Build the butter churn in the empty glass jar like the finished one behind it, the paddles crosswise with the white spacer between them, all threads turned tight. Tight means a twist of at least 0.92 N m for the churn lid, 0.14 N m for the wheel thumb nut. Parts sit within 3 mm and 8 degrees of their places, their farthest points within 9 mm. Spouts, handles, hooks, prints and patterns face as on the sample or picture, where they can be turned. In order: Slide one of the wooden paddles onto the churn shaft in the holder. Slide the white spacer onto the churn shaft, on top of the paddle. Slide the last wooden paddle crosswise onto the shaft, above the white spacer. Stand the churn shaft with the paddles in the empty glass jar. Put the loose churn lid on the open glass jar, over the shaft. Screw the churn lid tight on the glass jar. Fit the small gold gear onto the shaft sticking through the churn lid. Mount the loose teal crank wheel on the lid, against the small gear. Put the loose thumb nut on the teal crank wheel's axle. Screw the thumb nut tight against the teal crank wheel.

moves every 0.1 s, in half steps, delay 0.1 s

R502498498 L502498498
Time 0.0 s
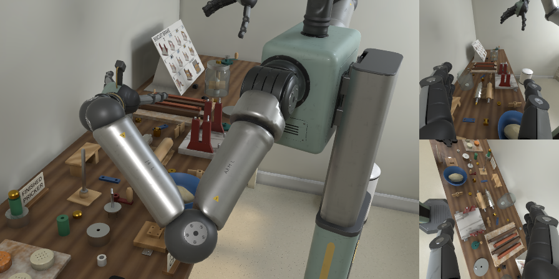C528 R516580615442573464422463550126t500425645i523574647m500574647r477574647e623566650 L455606514519512597597511479126t500576645i523426647m500426647r477426647e497634406

R502494498 L502494498
R502484498e500486500 L502484498e498486500
R502472498e500472500 L502472498e500470500
R504460498e500460500 L502460498e500460500
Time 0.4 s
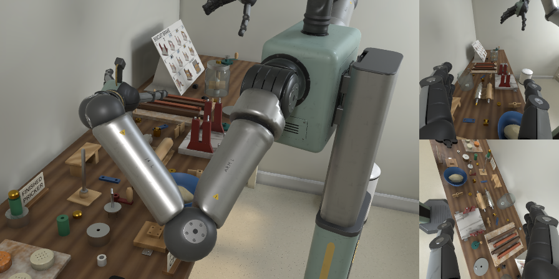C528 R516578615442573464422463550126t500425645i523574647m500574647r477574647e623564650 L455604514519512597597511479126t500576645i523426647m500426647r477426647e497633406

R504450500e498452500 L504450500e496456502
R502446500e498450500 L504446500e494454501
R502454498e498454500 L502454498e498456500
R502460498e500458500 L500458498e500458500
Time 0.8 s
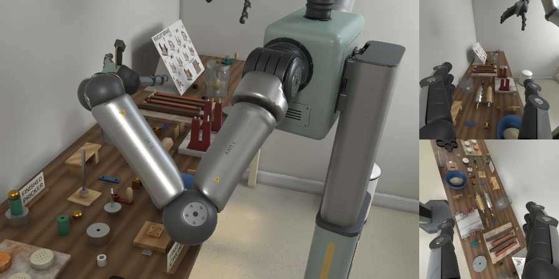C528 R516567615442573464422463550126t500425645i523574647m500574647r477574647e622554650 L455593514520512597597511479126t500576645i523426647m500426647r477426647e496623406

R502458498e500458500 L502458498e498458500
R502460498e500460500 L502460498e500460500
R502458498e500460500 L502460498e500460500
R502460498e500460500 L502460500e500460500
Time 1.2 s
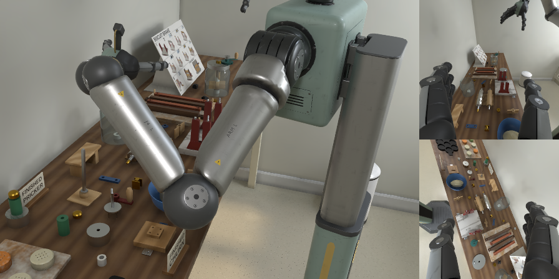C528 R516558615442573464422463550126t500425645i523574647m500574647r477574647e622545650 L455584514520512597597511479126t500576645i523426647m500426647r477426647e496614406

R504460498e500460500 L504458500e498460500
R504460498e500460500 L502460498e498460500
R502462500e498462500 L502462498e500462500
R502468500e500466502 L502468498e502464500
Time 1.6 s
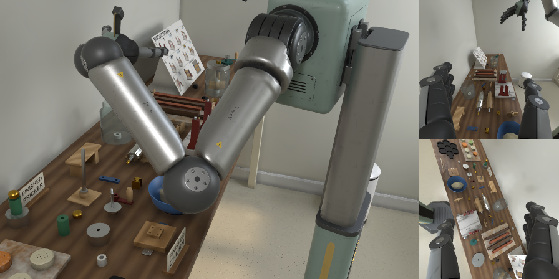C528 R516550615442573464422463550126t500425645i523574647m500574647r477574647e623536650 L455576514520512597597511479126t500576645i523426647m500426647r477426647e496605406

R502480498e500476502 L502480498e506472501
hold
hold
hold
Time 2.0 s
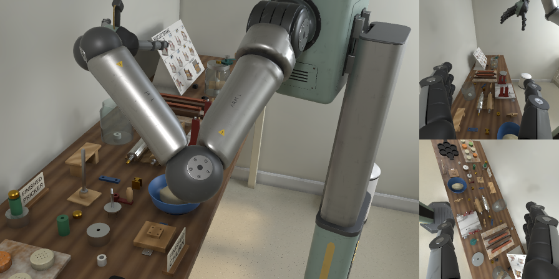C528 R516546615442573464422463550126t500425645i523574647m500574647r477574647e623532650 L455572514519512597597511479126t500576645i523426647m500426647r477426647e497600406

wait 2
Ri500502499r500502499
Ri500509496r500509496
Ri500514493r500514493
Ri500523487r500523487
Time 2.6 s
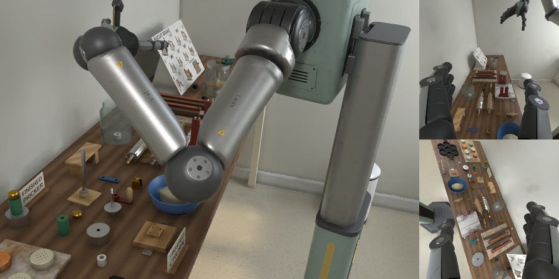C528 R516546615442573464422463550126t500425645i523576646m500574647r477576646e623532650 L455572514519512597597511479126t500576645i523426647m500426647r477426647e497600406

Ri500516490r500516490
Ri500513491r500513491
Ri500509493r500509493
hold
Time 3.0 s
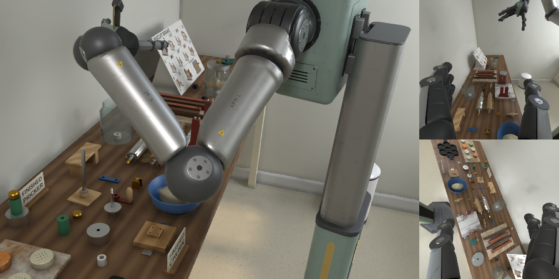C528 R516546615442573464422463550126t500424645i523596635m500574647r477596635e623532650 L455572514519512597597511479126t500576645i523426647m500426647r477426647e497600406

hold
B499502503
B494508512
B487516525
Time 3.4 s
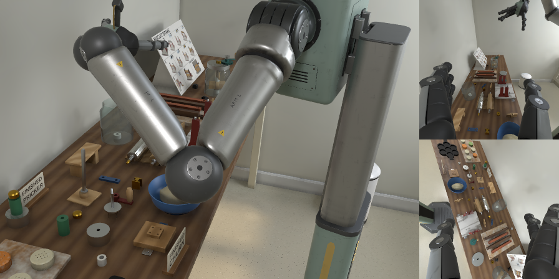C528 R516546615442573464422463550126t500424645i523602630m500574647r477602630e622532650 L455572514519512597597511479126t500576645i523426647m500426647r477426647e497600406

B479525538
B473533550
B467540561
B463544568
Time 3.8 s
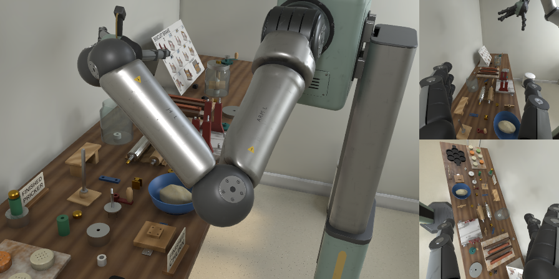C528 R509547600446573458417463543126t500424645i523602630m500574647r477602630e610532642 L457572494511512599599511488126t500576645i523426647m500426647r477426647e512600385

B461546571
B460546573
B461544570
B464542566
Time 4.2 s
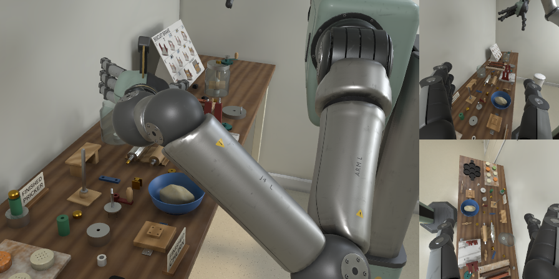C528 R498546551457573447410463522126t500424645i523601630m500574647r477601630e588532620 L473572436487512598599511512126t500576645i523426647m500426647r477426647e548600348

B469538559
B474531550
B480524539
B487516526
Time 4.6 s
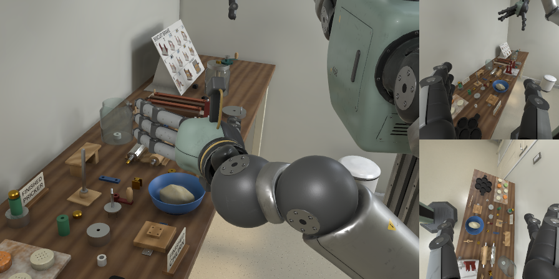C528 R498546513467573441407463505126t500424645i523601630m500574647r477601630e573532598 L495572396469512594595511530126t500576645i523426647m500426647r477426647e584600324

B494508511
hold
hold
hold
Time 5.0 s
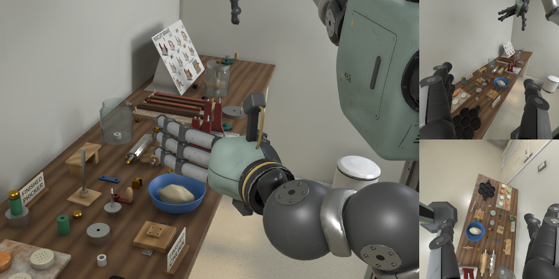C528 R499546504470573439407463500126t500424645i523601630m500574647r477601630e570532592 L502572387464512593593511534126t500576645i523426647m500426647r477426647e594600319

hold
hold
L508498497
hold
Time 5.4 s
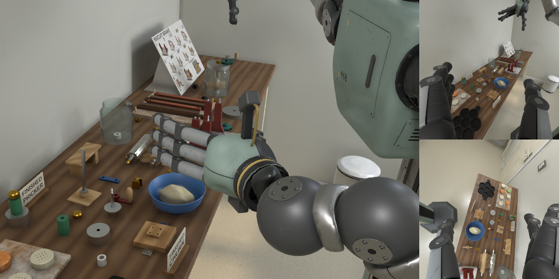C528 R498546506470573439407463500126t500424645i523601630m500574647r477601630e570532592 L501572388465512593593511534126t500576645i523426647m500426647r477426647e594600319

hold
hold
hold
R500502502
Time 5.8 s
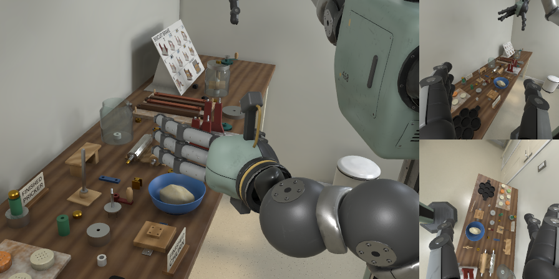C528 R499546505470573439407463500126t500424645i523601630m500574647r477601630e570532592 L501572387465512593593511534126t500576645i523426647m500426647r477426647e594600319

R493508505498504502500
R483518508494506503500
R472530515492508503500
R462540523490512503500
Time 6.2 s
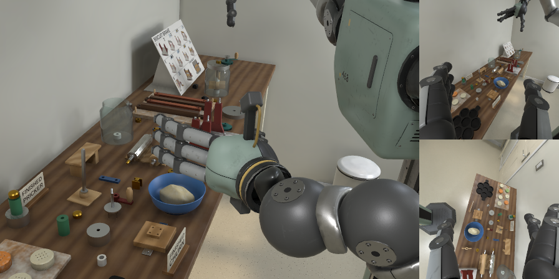C528 R496548506468572438408462503126t500424645i523601630m500574647r477601630e570535593 L501572387465512593593511534126t500576645i523426647m500426647r477426647e594600319

R455550526487516505500
R453562528487518505500
R453574532487522505500
R452588536486526503500
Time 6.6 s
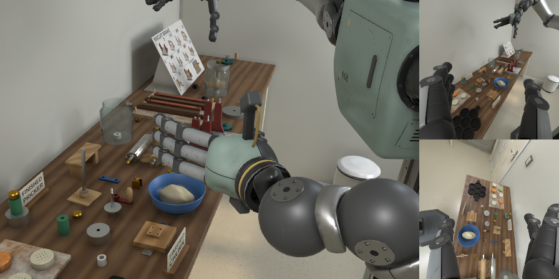C528 R486559512459565436410460517126t500424645i523601630m500574647r477601630e572546595 L501572388465512593593511534126t500576645i523426647m500426647r477426647e594600319

R454600538486530503500
R460610538486532501500
R468618539486536499500
R478626540488538497500
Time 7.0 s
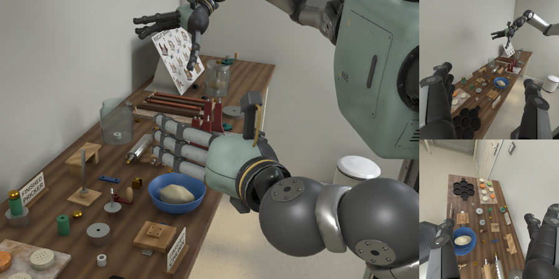C528 R474581520445557439416463540126t500424645i523601630m500574647r477601630e577565594 L501572388465512593593511534126t500576645i523426647m500426647r477426647e594600319

R488626537488540497500
R497620536488542495500
R505614537488544495500
R511612537486546495500
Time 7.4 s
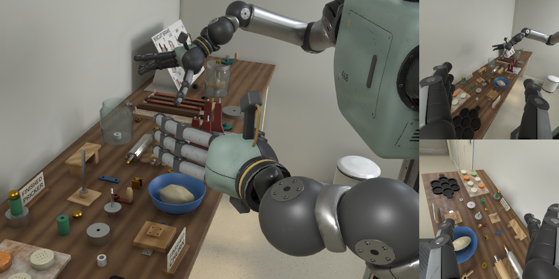C528 R470608529431554452431470566126t500424645i523601630m500574647r477601630e588586589 L501572388465512593593511534126t500576645i523426647m500426647r477426647e594600319

R517602538487544493500
R527600539487546491500e562574436
R533594537489546489500e563568432
R543596536489544487500e561558429
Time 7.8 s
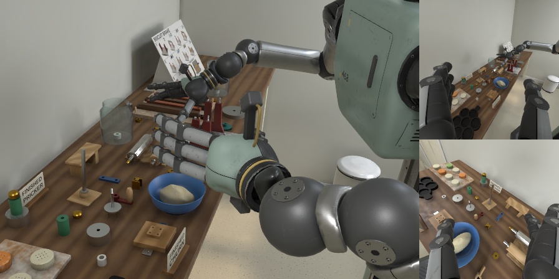C528 R472632539421554473457482588126t500424645i523601630m500574647r477601630e602603577 L501572388465512593593511534126t500576645i523426647m500426647r477426647e594600319

R549592531491542485500e557546431
R556590525492540483500e553538431
R559582518492536483500e548530434
R561576512492532483500e544526438
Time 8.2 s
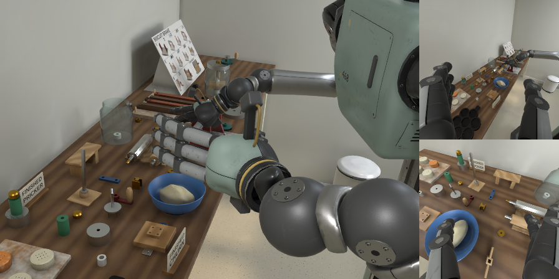C528 R483653546422562494486492599126t500424645i523601630m500574647r477601630e615614561 L501572387465512593593511534126t500576645i523426647m500426647r477426647e594600319

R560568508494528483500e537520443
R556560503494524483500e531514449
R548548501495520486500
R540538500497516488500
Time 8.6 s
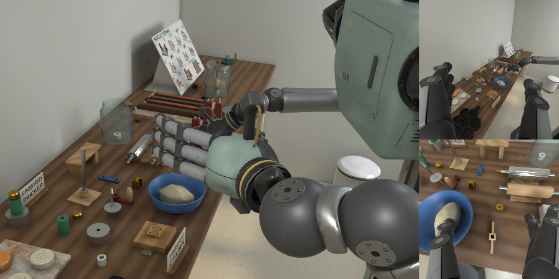C528 R495669549430572506507498600126t500424645i523601630m500574647r477601630e624618549 L501572387465512593593511534126t500576645i523426647m500426647r477426647e594600319

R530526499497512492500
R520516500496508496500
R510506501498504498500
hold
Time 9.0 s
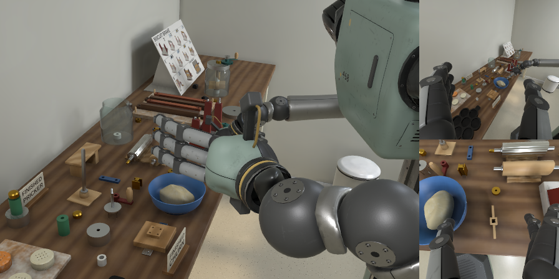C528 R502676549436576511516500599126t500424645i523601630m500574647r477601630e628619544 L501572387465512593593511534126t500576645i523426647m500426647r477426647e594600319

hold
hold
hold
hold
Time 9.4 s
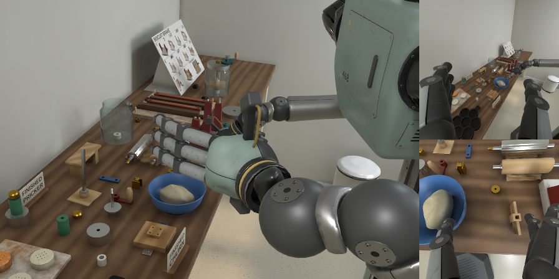C528 R502676549437577511517500598126t500424645i523601630m500574647r477601630e628619543 L501572387465512593593511534126t500576645i523426647m500426647r477426647e594600319

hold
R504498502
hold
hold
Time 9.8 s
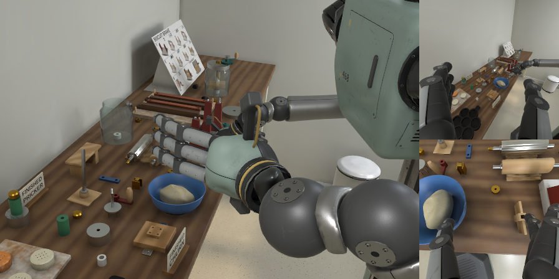C528 R503676549437577511517500598126t500424645i523601630m500574647r477601630e628619544 L501572387465512593593511534126t500576645i523426647m500426647r477426647e594600319

R502492500
R502456500t500504500m500496500
R502424502t500507500m500493500
R502442502t500510500m500490500
